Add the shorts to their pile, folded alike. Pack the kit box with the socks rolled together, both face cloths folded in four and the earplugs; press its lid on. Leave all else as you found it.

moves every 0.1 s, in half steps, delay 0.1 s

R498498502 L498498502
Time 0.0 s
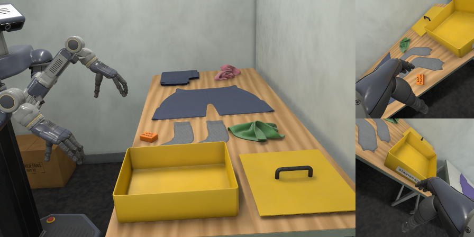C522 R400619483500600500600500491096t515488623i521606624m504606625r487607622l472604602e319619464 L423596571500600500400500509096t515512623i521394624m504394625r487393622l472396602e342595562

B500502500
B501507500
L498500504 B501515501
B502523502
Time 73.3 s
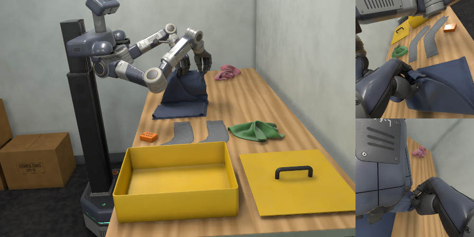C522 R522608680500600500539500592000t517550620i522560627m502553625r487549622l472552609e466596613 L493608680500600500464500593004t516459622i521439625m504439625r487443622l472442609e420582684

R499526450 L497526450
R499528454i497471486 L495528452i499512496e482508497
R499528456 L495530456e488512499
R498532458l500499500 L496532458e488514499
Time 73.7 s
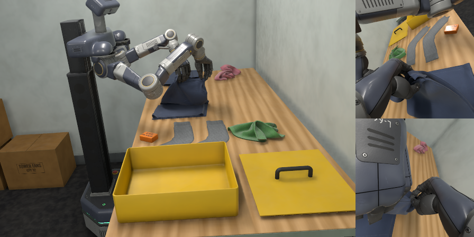C522 R522614669500600500539500592000t517551620i523560627m502554625r487549622l472552609e461601608 L493614669500600500464500593004t516459622i521439625m504439625r487443622l472442609e416586684

R500536460i496471487e477520481 L496536460m501505498e492520500
R500540464e477520483 L496538462e496532502
R500540466 L496540466e496532502
R498542468i496471486m503489494r500499500 L496542468
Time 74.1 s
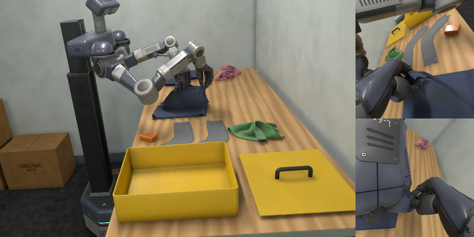C522 R522622660500600500539500592000t517550620i523560627m502553625r487549622l472551609e456606604 L493622660500600500464500593004t516459623i521439625m504439625r487443622l472442609e413591684

R498542470 L496542468
R498542472 L498542472
R500540474 L498540474
R501540476 L499540476
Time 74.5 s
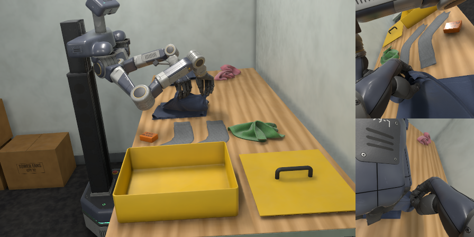C522 R522631653500600500539500592000t518550620i523560627m505554625r487548622l472551609e451612602 L492632653500600500464500593004t516459623i521440625m504439625r487443622l472442609e412596684

R499538480 L497540478
R499536480 L497538480
R497536482 L497538482500500500500e502514504
R497536484 L497538484e502512504
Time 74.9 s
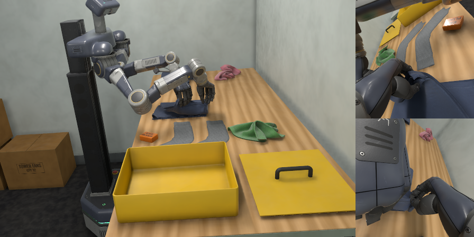C522 R522640648500600500539500592000t518550620i523560627m505554625r487548622l472551609e448616601 L492640648500600500464500593004t516459623i521440625m504439625r487443622l472442609e411601685

R499534486 L499536488e502512504
R500522492 L500522494
hold
L498502502
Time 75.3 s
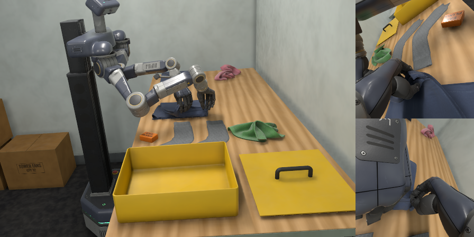C522 R522646645500600500539500592000t518550620i523560627m505554625r487548622l472551609e445619601 L492646645500600500464500593004t516459623i521440625m504439625r487443622l472442609e411603685

hold
hold
R500500496 L496500496
R501502490500498500500 L495502490500502500500
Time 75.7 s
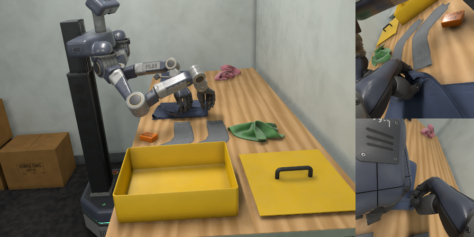C522 R522646645500600500539500592000t518550620i523560627m505554625r487548622l472551609e445619601 L492646645500600500464500593004t516459623i521440625m504439625r487443622l472442609e411603686

R503504486 L495504484
R503506484500498498500 L493506482500502500500
R503506484500498498500 L493506482500504500500
R503506484 L491506484
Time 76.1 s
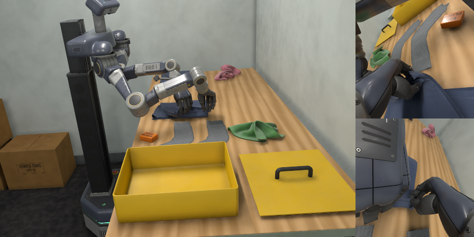C522 R522648642500600500537500593000t518550620i523560627m505554625r487548622l472551609e445619601 L492648641501600501465500594004t516459623i521440625m504439625r487443622l472442609e412603686

R505504486500498500500 L491504484498502502500
R505504488 L491504484498502502500
R504500492498498498500t501521488i496477490m499491495r500502500l500502500 L491502488498502500500
R502498494496500498500t498501499i497489496m499499498r500507500l500505500 L492500492
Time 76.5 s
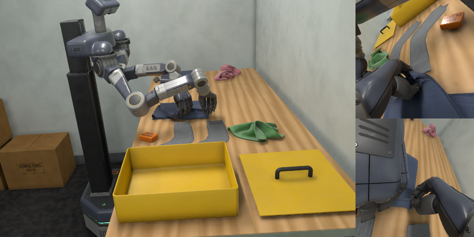C522 R523649638499600500536500593000t519550620i524560627m505554625r487548622l472551609e445619601 L492649638500600500466500594004t515459623i521440625m504439625r487442622l472442609e413604686

R500498496494500500500t496486503i497499498m499505499r500511500l500510500e504488494 L492500494496502500500t501490496i500509497m500504499r500501500
R498498498494500502500t496485504i496498498m500505500r500508500l500506500 L494498494t500501500i500503499m500501500r500498500l500496500
R498498498t496482503i497503498m500508500r500507500l500506500 L496498494496500500500t500508502i500499500m500499501r500495500l500494500
R498500498496500500500i499505500m500505501r500505500l500506500 L500498496496500498500t500510502i500496500m500497500r501493500l500492500
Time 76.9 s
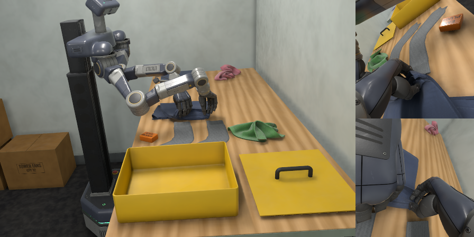C522 R523649637499600497535504593006t516537624i522558625m504558625r487559621l472559609e445617600 L491649637501600498467502595007t515462623i521440625m504439625r487441622l472440609e413604686

R496500496494500500500t500494500i500506500m500505500r500505500l500507500 L500500498496500498500t500510501i500495500m500496500
R496498498494500502500i500505501m500504500r500505500l501506500 L502498498496500498500t500508500r500497500
R496498498496500502500t501498500i500506501m500504500r500505500l501505500 L502498498496500498500t500506500i500496500m500496500r500497500l501496500
R498498498496500502500t500497500m500504500r500505500l500505500 L500498498496500498500t500503500r500496500l501496500
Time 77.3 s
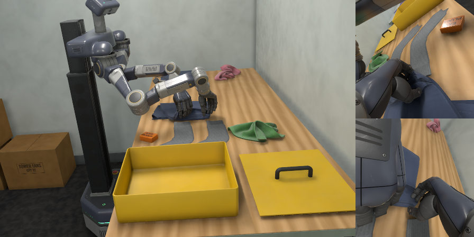C522 R522649636497600493535507593021t515528624i521564625m504565625r487565621l473567609e445616600 L492649635502600495468505594023t515473624i521435625m504435625r488435622l472433609e412604686

R498498496496500502500t500496500i500505500m500504500r500504500l500504500 L500500498496498498500t500502500i500496500m500496500r500496500l500495500
R496498498496500500500t500497500i500504500m500503500r500503500l500503500 L500498498t500502500i500496500m500496500r500496500l500496500
R496498498494500500500t500496500i500506499m500504500r500503500l500504500 L500498498496500498500t500503500i500496500m500496500r500496500l500496500e502494498
R496498496t500496500i500506500m500504500r500503500l500504500 L500498496t500503500i500497500m500497500r500496500l500497500
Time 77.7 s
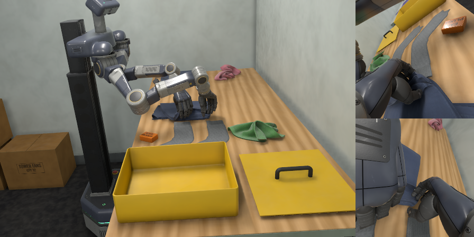C522 R522649635496599490535510593030t515525624i521570625m504570625r487570621l473572609e446616599 L492649634503600493467508594031t515476624i521430625m504430625r488430622l473428609e412605686

R498498498496500502500t500495500i501507500m500504500r500504500l500504500 L500498496496500498500t500504500i500496500m500496500r500496500l500496500
R498500498496500502500i501506500l500503500
hold
Ri500502500
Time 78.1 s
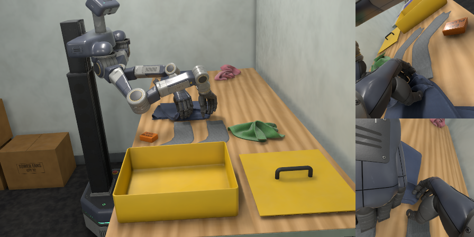C522 R522649634495599487535513593041t515520624i522577625m504574625r487574621l472577609e446615599 L492649633503599491467510594039t514480624i521426625m504426625r488426622l473423609e412604686

Ri499500500
hold
R498498502i500499500
Ri500498501
Ri500498501
R498498504
Ri500498500
hold
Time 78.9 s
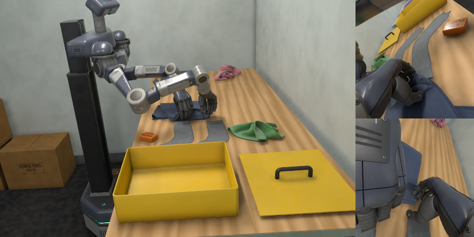C522 R522649634495599487535513593041t515519624i521575626m504574625r487575621l472577609e446615599 L492649633503599491467510594039t514480624i521426625m504426625r488425622l473423609e412604686

hold
hold
R498482494 L498482496
R497464488 L497466490
R497454488500502500500 L497458490
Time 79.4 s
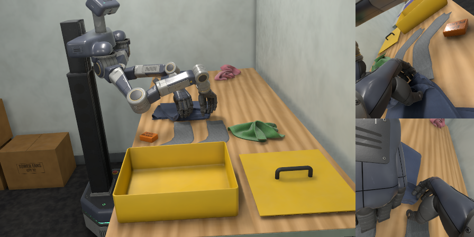C522 R522647633495599487535514593040t515519624i521574626m504574625r487575621l472577609e447614599 L492646633503599491467510594040t514480624i521426625m504426625r488425622l473423609e412604686

R498452494500506498500 L498456494
R500454500504512496500 L500454502502500502500
R500454504508520496500e493486488 L499454510506500502500
R500454508508524496500 L499456518508500502500
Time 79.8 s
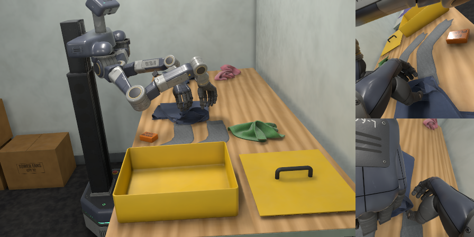C522 R522637632496599490541511590040t515519624i521574626m504574625r487575621l472577609e447611598 L493637632503600492467509594040t514480624i521426625m504426625r488425622l473423609e413599685

R501456512508524496500 L497456524506500502500e508470496
R503458516508522496500 L498458532506500502500
R503462520508522496500 L498462536506500502500
R503468524506520496500 L498466540506500504500
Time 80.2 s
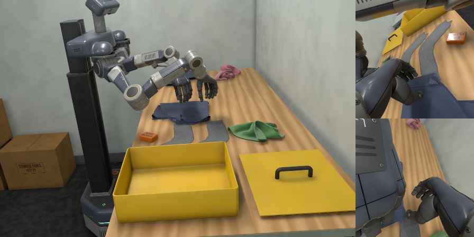C522 R523627635498600497557504582040t515519624i521574626m504574625r487575621l472577609e445609596 L492628638502600497467503594040t514480624i521426625m504426625r488425622l473423609e413594684

R503472524506516496500 L498470540
R501482516504510498500 L498482526
L499494510502500500500
hold
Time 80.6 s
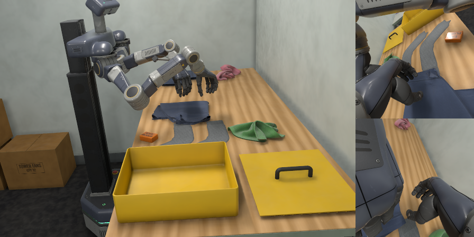C522 R524623639500600500565500576040t515519624i521574626m504574625r487575621l472577609e445609596 L492623644500600499467501594040t514480624i521426625m504426625r488425622l473423609e414591684

hold
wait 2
R498496502 L496496502
R498486502e500486500 L498486502e502484500
R498472502e500472500 L498474502e502470500
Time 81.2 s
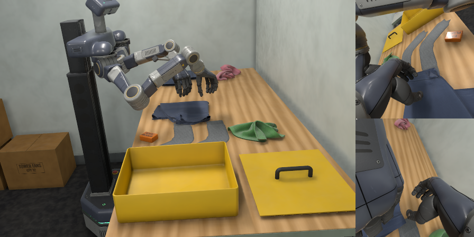C522 R524623638500600500565500576040t515519624i521574626m504574625r487575621l472577609e445609596 L492623644500600500467500594040t514480624i521426625m504426625r488425622l473423609e414591684

R498462502e500462500 L498462502e504462500
R498452504e502458500 L496454502e504458500
R498448502e504456500 L498448502e506456500
R498458502e502462502 L498458502e504462500
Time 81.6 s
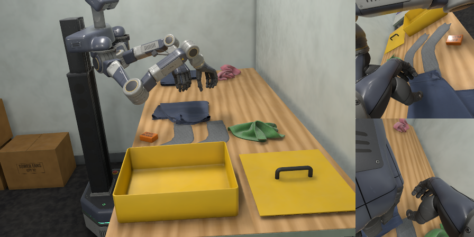C522 R524615639500600500565500576040t515519624i521574626m504574625r487575621l472577609e446601595 L492615644500600500467500594040t514480624i521426625m504426625r488425622l473423609e414583684

R498462502e500464502 L498462502e504462500
R498460502e500462500 L498460502e504462500
R498462502e500464500 L498462502e504464500
R498464502e500466500 L498464502e504466500
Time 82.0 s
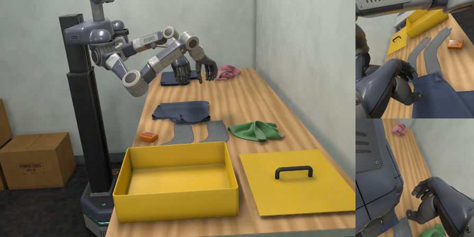C522 R524606639500600500565500576040t515519624i521574626m504574625r487575621l472577609e446592595 L492606644500600500467500594040t514480624i521426625m504426625r488425622l473423609e414574684

R498464502e500466500 L498466502e504466500
R498466502e500466500 L498466504e504466500
R496464502e500466502 L498464504e504466500
R496460502e500464502 L496460502e504462500
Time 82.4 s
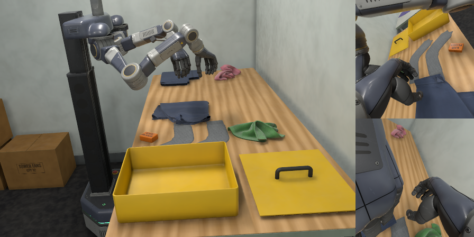C522 R524598639500600500565500576040t515519624i521574626m504574625r487575621l472577609e446584595 L492598644500600500467500594040t514480624i521426625m504426625r488425622l473423609e414567684

R498460502e500462502 L496460502e504460500
R498458502e500460500 L498458502e504460500
R498460502e500462500 L498462502e504462500
R498470502e498468500 L498470502e502466500
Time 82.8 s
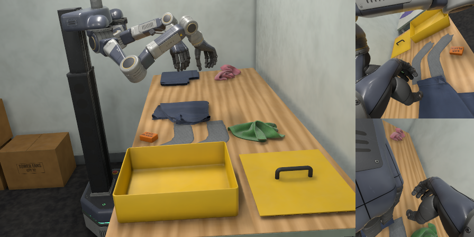C522 R524590639500600500565500576040t515519624i521574626m504574625r487575621l472577609e446576595 L492590644500600500467500594040t514480624i521426625m504426625r488425622l473423609e414558684

R498484502e496478502 L498484502e502478500
hold
hold
hold
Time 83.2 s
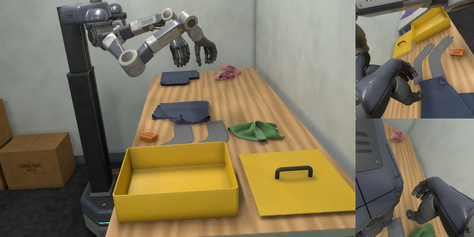C522 R524586638500600500565500576040t515519624i521574626m504574625r487575621l472577609e445571596 L492586644500600500467500594040t514480624i521426625m504426625r488425622l473423609e414553684

hold
hold
Le506508502
Le510522503
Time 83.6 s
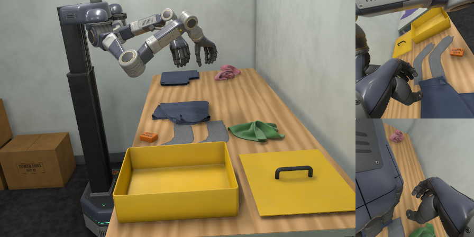C522 R524586638500600500565500576040t515519624i521574626m504574625r487575621l472577609e445571595 L492586644500600500467500594040t514480624i521426625m504426625r488425622l473423609e414553684

Le514530505
hold
Le508510504
L496498502
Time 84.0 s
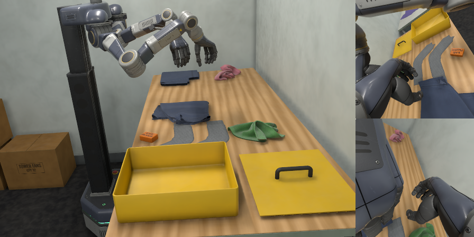C522 R524586639500600500565500576040t515519624i521574626m504574625r487575621l472577609e445571595 L492586644500600500467500594040t514480624i521426625m504426625r488425622l473423609e416558684

R496498502
hold
hold
B500501498
B499504491
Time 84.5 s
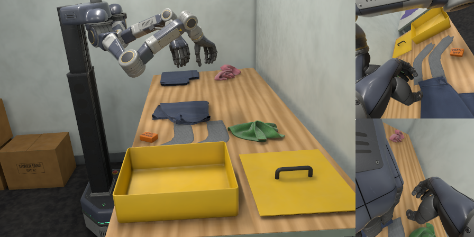C522 R524586638500600500565500576040t515519624i521574626m504574625r487575621l472577609e445571595 L492586644500600500467500594040t514480624i521426625m504426625r488425622l473423609e416559685

B498509479
B496514466
B495519455
B495524446
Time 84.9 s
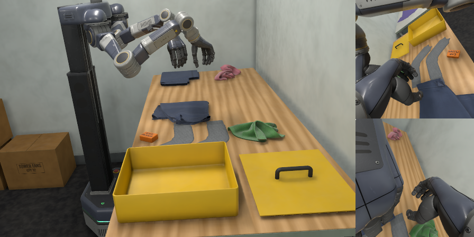C522 R519586634500600500570500572040t515519624i521574626m504574625r487575621l472577609e438571596 L488586641500600500472500596040t514480624i521426625m504426625r488425622l473423609e414559686

B494527438
B494529431
B494531427
B493533425
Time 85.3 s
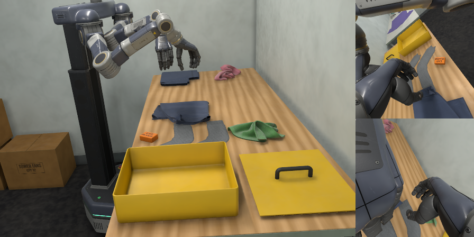C522 R501585622500600500582500558040t515519624i521574626m504574625r487575621l472577609e414571599 L472586635500600500491500600040t514480624i521426625m504426625r488425622l473423609e408559693

B493532425
B494531427
B494530431
B494527437
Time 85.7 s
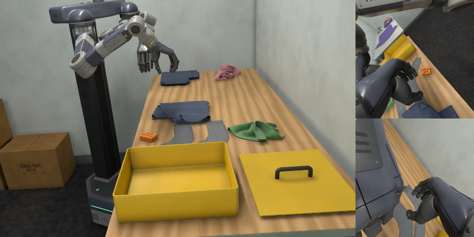C522 R476585612500600500593500537040t515519624i521574626m504574625r487575621l472577609e387571609 L451586631500600500514500599040t514480624i521426625m504426625r488425622l473423609e402559702

B495523445
B496519455
B496515466
B497509478
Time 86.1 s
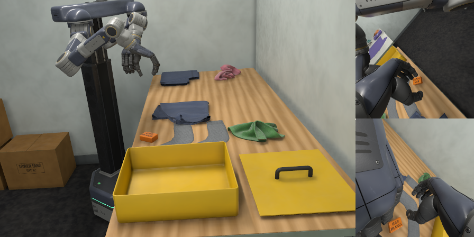C522 R457585608500600500598500521040t515519624i521574626m504574625r487575621l472577609e369571621 L435586631500600500531500595040t514480624i521426625m504426625r488425622l473423609e399559709

B499504490
hold
hold
hold
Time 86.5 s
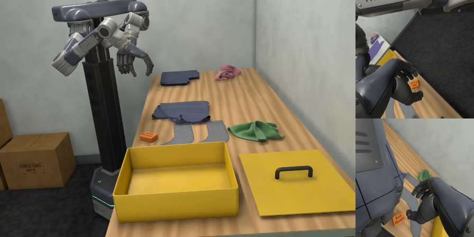C522 R452586607500600500599500517040t515519624i521574626m504574625r487575621l472577609e364571624 L432586631500600500534500594040t514480624i521426625m504426625r488425622l473423609e399559711

hold
hold
hold
hold
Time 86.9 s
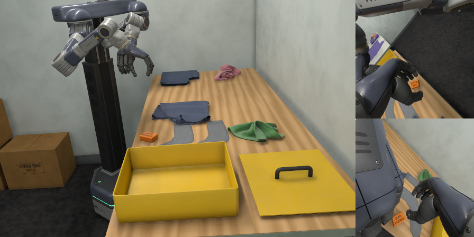C522 R453586607500600500599500517040t515519624i521574626m504574625r487575621l472577609e365571624 L432586631500600500534500594040t514480624i521426625m504426625r488425622l473423609e399559711

hold
Le508510498
Le518530497
Le530546494
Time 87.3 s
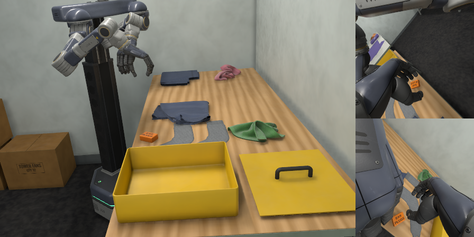C522 R452586607500600500599500517040t515519624i521574626m504574625r487575621l472577609e365571624 L432586631500600500534500594040t514480624i521426625m504426625r488425622l473423609e399560711

Le536548494
Le540548496
Le544544495
Le546542497
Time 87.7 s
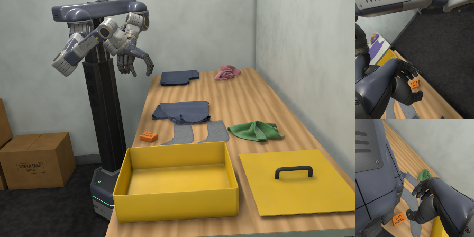C522 R453586607500600500599500517040t515519624i521574626m504574625r487575621l472577609e365571624 L432586631500600500534500594040t514480624i521426625m504426625r488425622l473423609e406570711

Le546536497
Le548532497
Le546528499
L500500504
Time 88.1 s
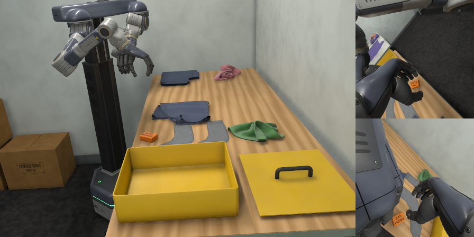C522 R452586607500600500599500517040t515519624i521574626m504574625r487575621l472577609e365571624 L432586631500600500534500594040t514480624i521426625m504426625r488425622l473423609e416579710

hold
hold
hold
L502498504
